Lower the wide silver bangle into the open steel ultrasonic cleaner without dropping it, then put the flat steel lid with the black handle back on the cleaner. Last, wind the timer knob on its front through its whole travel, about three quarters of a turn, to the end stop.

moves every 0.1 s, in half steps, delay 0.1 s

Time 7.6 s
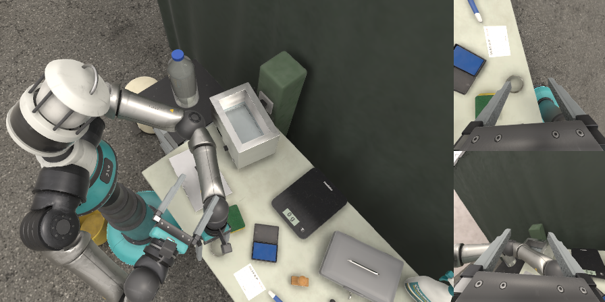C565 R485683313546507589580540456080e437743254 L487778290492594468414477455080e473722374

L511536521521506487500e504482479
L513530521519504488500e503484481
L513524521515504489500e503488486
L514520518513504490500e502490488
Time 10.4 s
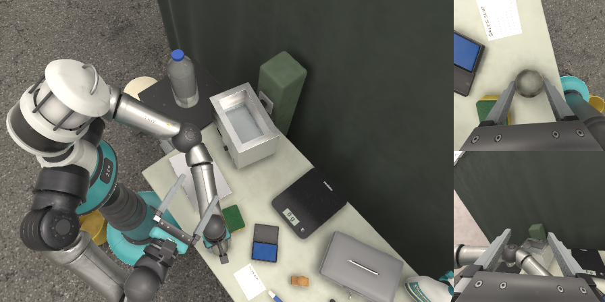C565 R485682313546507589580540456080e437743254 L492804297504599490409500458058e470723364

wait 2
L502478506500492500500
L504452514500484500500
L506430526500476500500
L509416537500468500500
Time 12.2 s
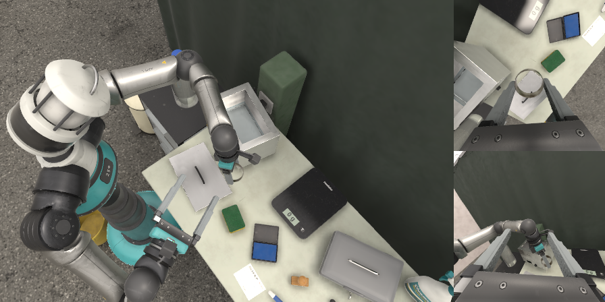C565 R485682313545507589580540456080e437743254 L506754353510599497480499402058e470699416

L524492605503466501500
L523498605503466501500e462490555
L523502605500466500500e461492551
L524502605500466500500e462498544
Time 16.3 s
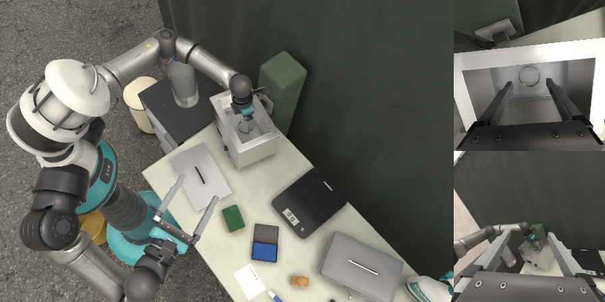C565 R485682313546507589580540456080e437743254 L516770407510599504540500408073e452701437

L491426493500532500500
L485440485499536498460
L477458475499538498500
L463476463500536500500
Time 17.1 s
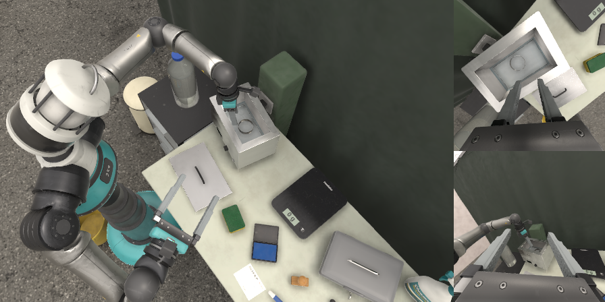C565 R485682313545507589580540456080e437743254 L503753394513599498488499401033e446697442

L449522452497538499500
L453532455497538499500
L457540459499536498500
L462546462500536500500
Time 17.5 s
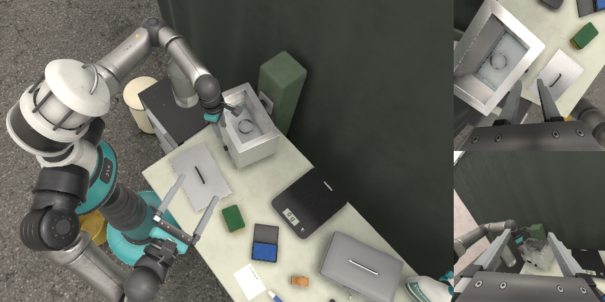C565 R485682313546507589580540456080e437743254 L492759384513599493460499408033e445699443

L463552463500536500500
L464558465499536498500e503516497
L464560465499536498500e508516492
L462560466499536498500
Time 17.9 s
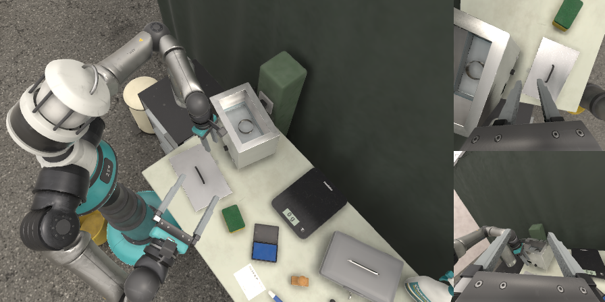C565 R485682313546507589580540456080e437743254 L483771376512599490437499423033e446703441

L462560466499538498500
L463556470499536498500
L467548473500530500500
L475538478500522500500
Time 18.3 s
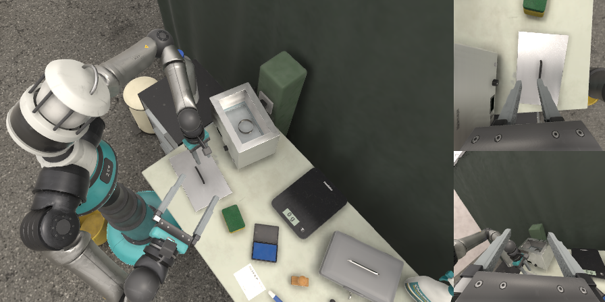C565 R485682313546507589580540456080e437743254 L476782370510599486420500441033e447708439

L486526486499514498500
L491514493499510498500
L494508496500506500500
L497506497
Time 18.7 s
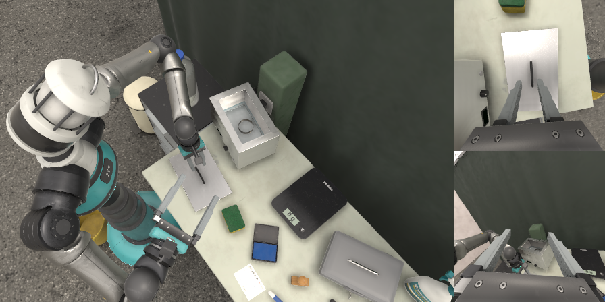C565 R485682313546507589580540456080e437743254 L472788366509598485412500452033e449711437

hold
L499500498500502500500
L500500500
L500500500
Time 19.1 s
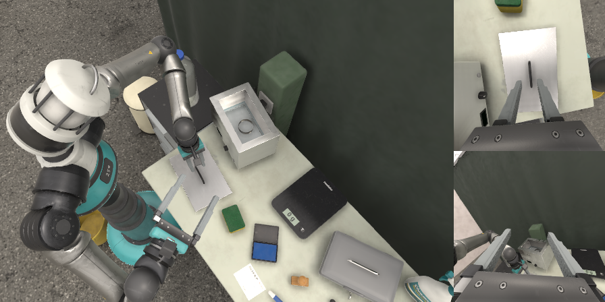C565 R485682313546507589580540456080e437743254 L471789366508599485412500453033e449712437

hold
hold
L500518496
L500536494500498500500
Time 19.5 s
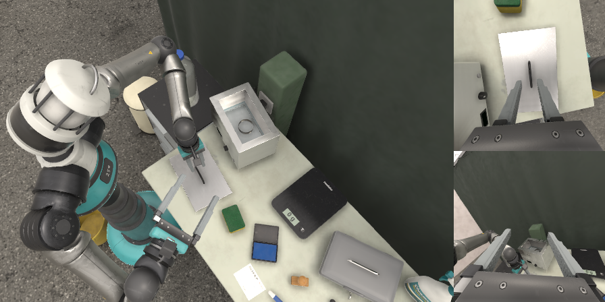C565 R485682313546507589580540456080e437743254 L471789366508599485412500453033e449712437

L501544491
L502546490
L504542494
L503532497
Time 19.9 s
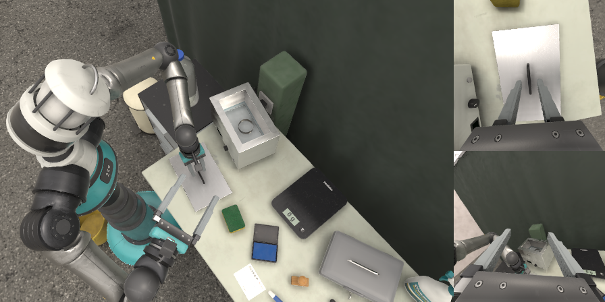C565 R485682313546507589580540456080e437743254 L471798364508599485412500453033e450717434

L501516497
hold
L500500500
L500500500500500500468
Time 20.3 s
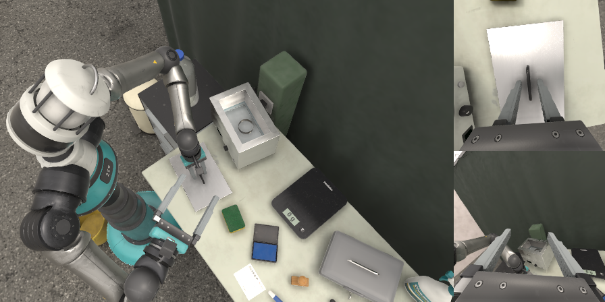C565 R485682313546507589580540456080e437743254 L472802363508599485412500453033e450719433

hold
L500500500
hold
hold
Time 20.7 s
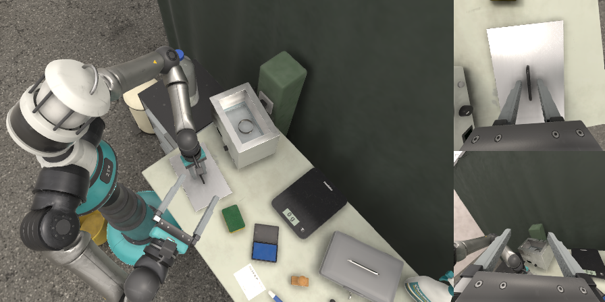C565 R485682313546507589580540456080e437743254 L472802363508599485412500453033e450719433

hold
hold
hold
hold
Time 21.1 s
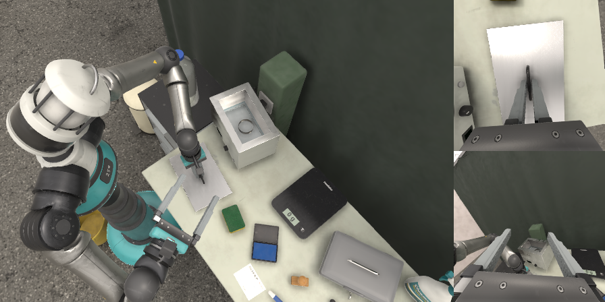C565 R485682313546507589580540456080e437743254 L472802363508599485412500453007e450719433

hold
hold
hold
L500478500
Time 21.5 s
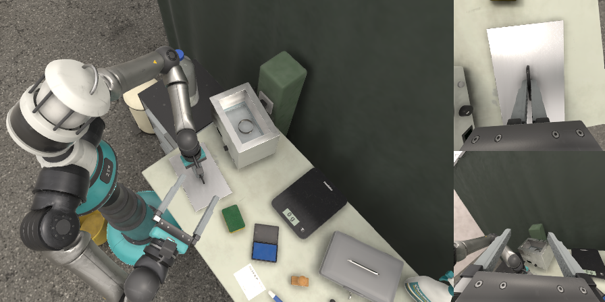C565 R485682313546507589580540456080e437743254 L472802363508599485412500453006e450719433

L501450502
L506424504e502458516
L507408506498502501500
L508398510
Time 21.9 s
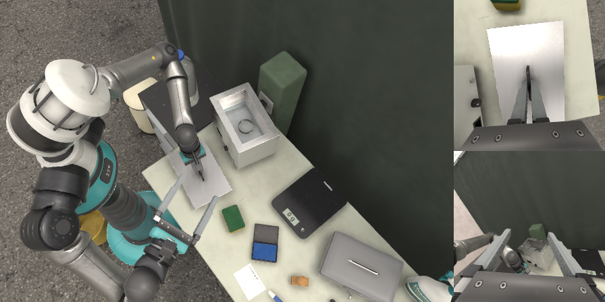C565 R485682313546507589580540456080e437743254 L473790364508598485412500453006e450711436

L509396511500502500500
L514396512
L518398516501502502500
L531410533
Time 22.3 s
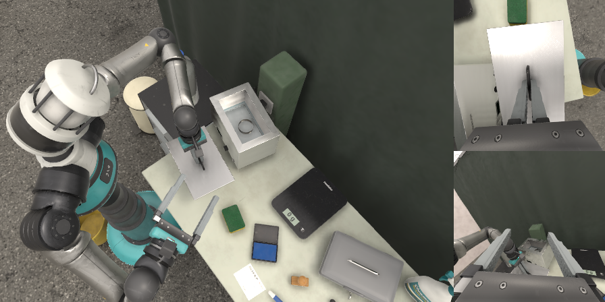C565 R485682313546507589580540456080e437743254 L475767367508598484411500454006e449701440

L546428548500502500500
L560454561
L571478570500502500500
L574496573500504500500
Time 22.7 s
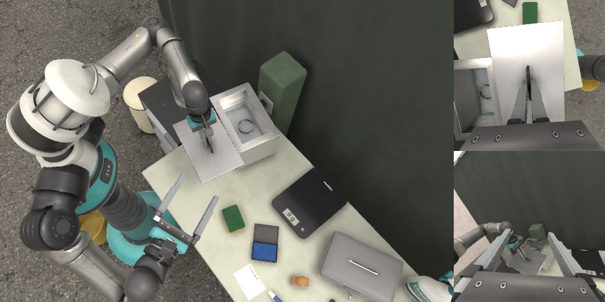C565 R485682313546507589580540456080e437743254 L487753378507598484410500455006e444696443

L575502575e495492504
L573506576
L572506574
L565510566502502499500
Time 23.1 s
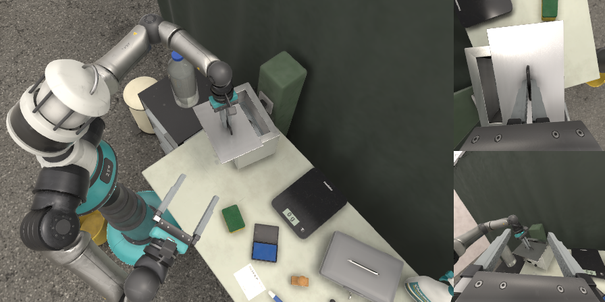C565 R485682313546507589580540456080e437743254 L501754392507598484410499457006e444695443

L556512555
L537510537
L520508522
L511504511
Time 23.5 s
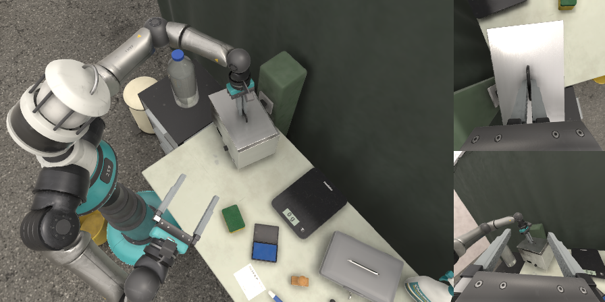C565 R485682313546507589580540456080e437743254 L513756404507599484410500457006e448697441

hold
L502500499
L500500500
hold
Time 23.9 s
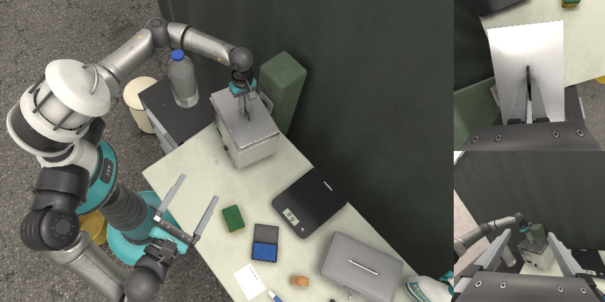C565 R485682313546507589580540456080e437743254 L515757406507599485409500458006e448697440

hold
L499508498
L497516499
L497518499
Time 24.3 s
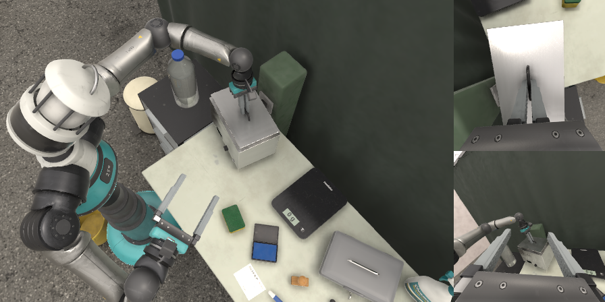C565 R485682313546507589580540456080e437743254 L515758406507599485409500457006e448697440

L500514500
L500510500
L499508498500498500524
hold
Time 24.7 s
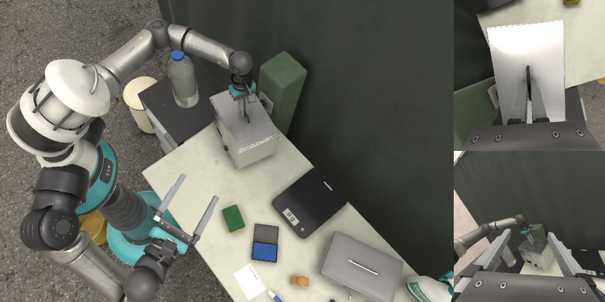C565 R485682313546507589580540456080e437743254 L515761406507599485409500457006e448698440

L500502500
hold
hold
hold
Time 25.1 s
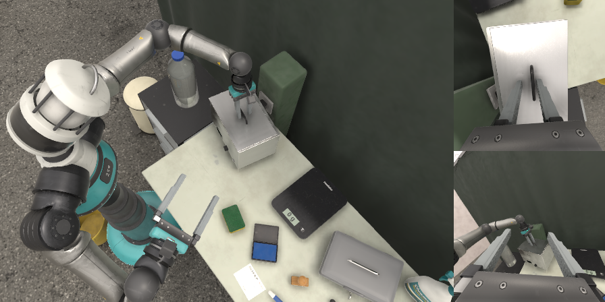C565 R485682313546507589580540456080e437743254 L514761405507599485410500457030e448698440

L500498500
L498480501
L496460500
L478446488
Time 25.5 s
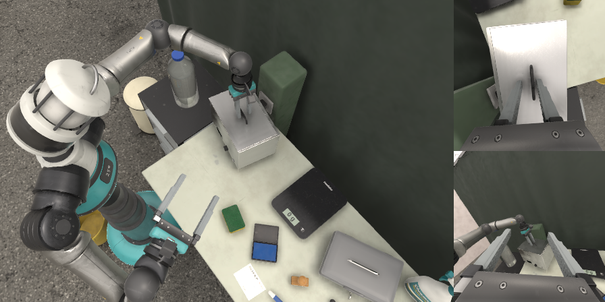C565 R485683313546507589580540456080e437743254 L514758406508599485410500457030e448697441

L456444473
L437454459
L430468451
L436478455500500500500
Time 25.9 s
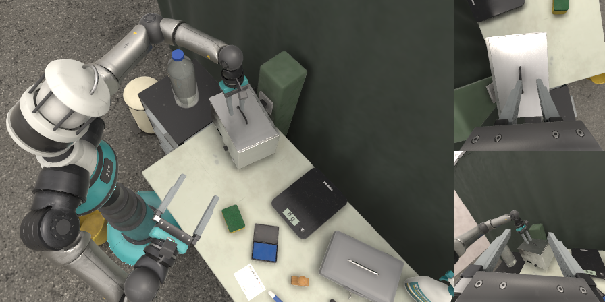C565 R485682313546507589580540456080e437743254 L503748399508599485410501457030e442694445

L449482465
L467488477
L484494487
hold
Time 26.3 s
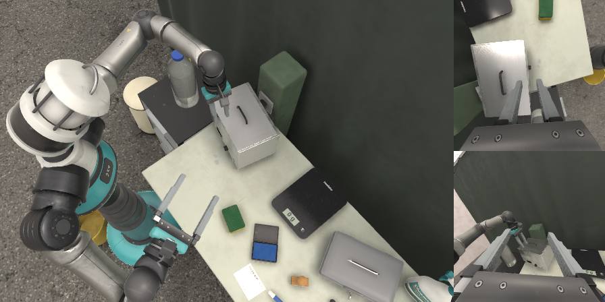C565 R485682313545507589580540456080e437743254 L494744392508599485410501457030e439693446

L499500498
hold
L500500500
hold
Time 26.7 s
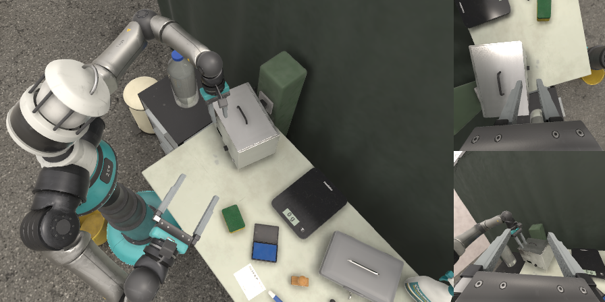C565 R485682313546507589580540456080e437743254 L493744392508599485410501457030e439693446

L499502498
L500504494498502501500
L500508485494502500500
L499514477489500500500
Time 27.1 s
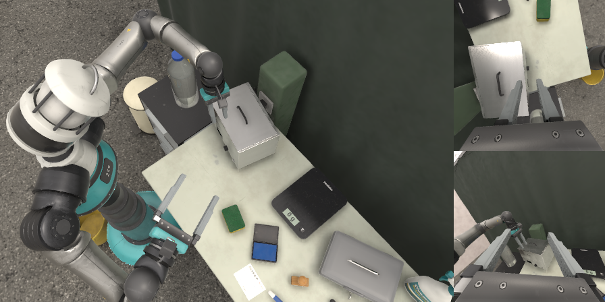C565 R485682313546507589580540456080e437743254 L493745391507598484410500457030e440694446

L498518468486500502500
L497520462482500503500
L497522456479500502500
L494524450475498502500
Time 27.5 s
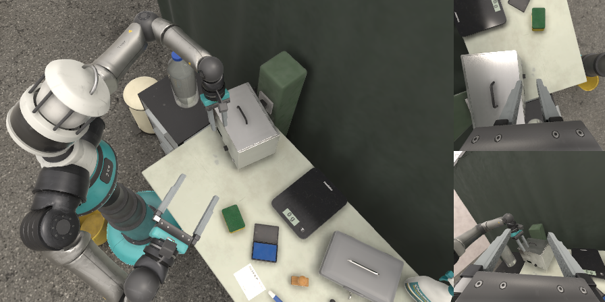C565 R485682313546507589580540456080e437743254 L493749383506596472410493458030e440696446

L493526442473498503500e499526498
L492524440469496504500e496532500
L493524436467494505500e496528500
L493520438465490504500e493530499
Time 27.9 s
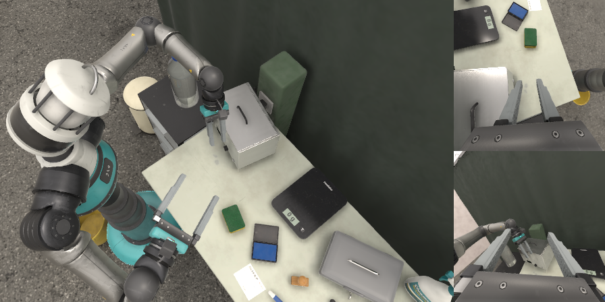C565 R485683313546507589580540456080e437743254 L491754370504588452411481458030e440702445

L493518438463486505500e487532501
L495516441464484507500e488536498
L498512442462480507500e487532499
L501512450462476507500e482534499
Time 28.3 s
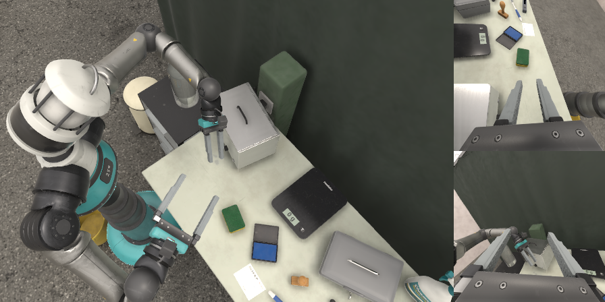C565 R485682313546507589580540456080e437743254 L490758358506574433416468456030e438708445

L505510459462474507500e478534500
L508510466464470508500e476534499
L515512479467466509500e472532501
L515514489467462509500e470530500
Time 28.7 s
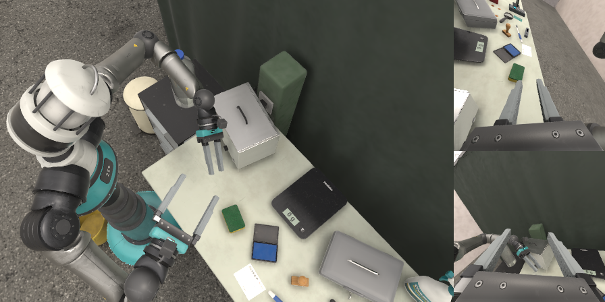C565 R485682313546507589580540456080e437743254 L491760348519551416430447452030e432717445

L519518503472460510500e466528501
L521522513474458511500e465528499
L519530525479456511500e463524500
L517534536481456512500e461520501
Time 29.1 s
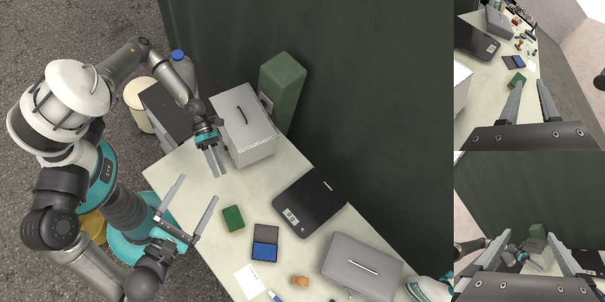C565 R485682313546507589580540456080e437743254 L495765349542536417452431446030e424723445

L512538545485456511500
L507544553490456513500
L503546559492456512500
L498546564494458511500
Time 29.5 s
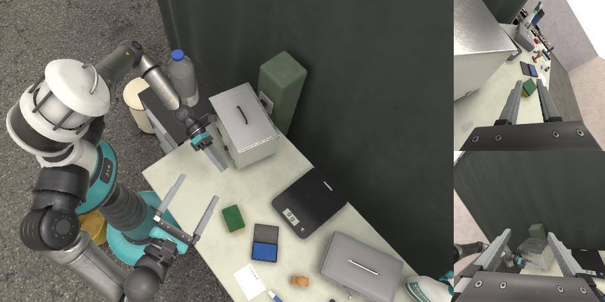C565 R485682313545507589580540456080e437743254 L498773360565533431478422442030e415726445

L490548565496460512500
L487546566501462513500
L484544565503466512500e473500503
L480540561502468510500e470504500
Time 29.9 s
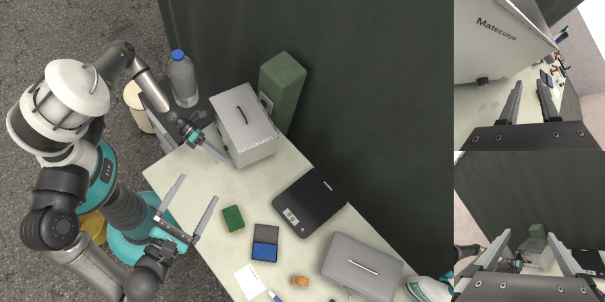C565 R485682313546507589580540456080e437743254 L496783374579539453503420440030e408726446

L478536555504472509500e474500500
L479530548506476508500e478498500
L481526543505480507500
L482520536502484506500
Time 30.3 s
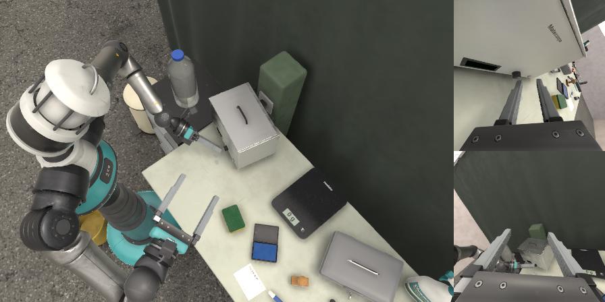C565 R485682313546507589580540456080e437743254 L491791386584546470521423440030e403726446

L486514528502488506500
L490510517503492503500
hold
hold
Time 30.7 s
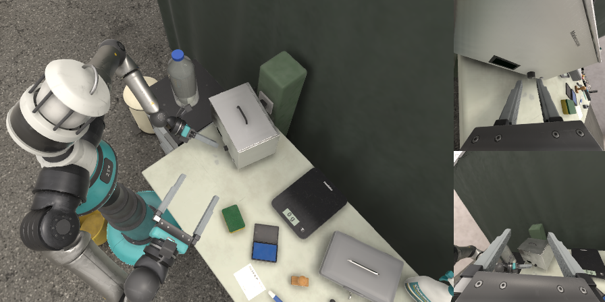C565 R485682313546507589580540456080e437743254 L488794391585549478528425441030e402725446

hold
L506502498
L519506494
L528510490
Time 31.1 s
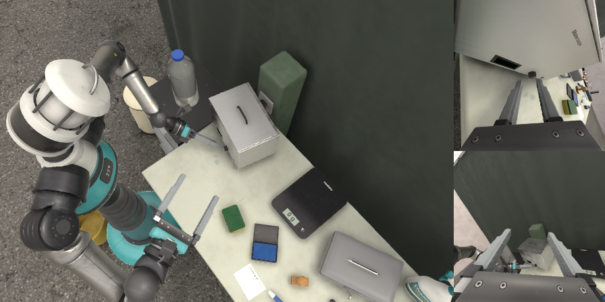C565 R485682313546507589580540456080e437743254 L489794391585549478528425440030e402726446

L532512489
L528514490
L526514494
L517510495498500501483
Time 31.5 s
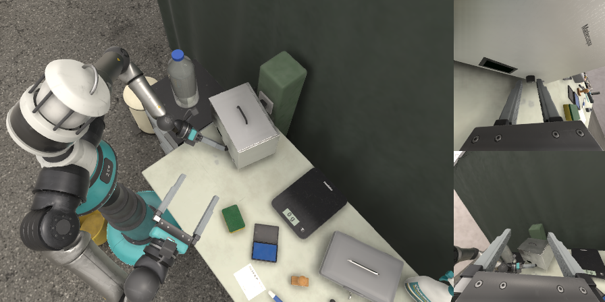C565 R485682313546507589580540456080e437743254 L496797389585549478528425440030e406733442

hold
hold
hold
L500504504508498503500
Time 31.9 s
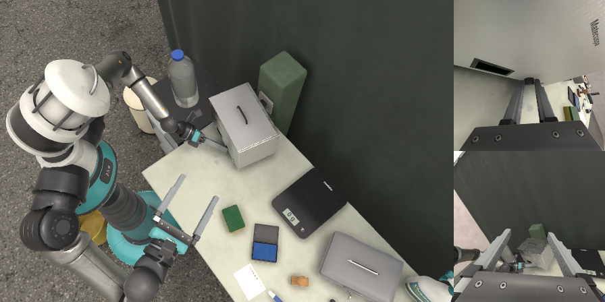C565 R485682313546507589580540456080e437743254 L498797388585548477527424441022e406733442

L502504504522498510500
L502504504530500515500
L502502504533500517500
L502502504535500516500
